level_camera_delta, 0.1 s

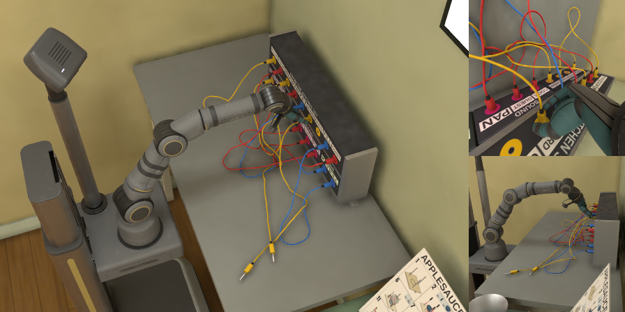R 187 1414 1320, 78 63 -4, -31 43 85, 18, tips 12 18 104, 13 60 105, 5 36 60. Base. Camera 1580, -2 77 64, 100 2 0

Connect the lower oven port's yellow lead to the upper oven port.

R497497499500500500499t500500500i500500500m500500502
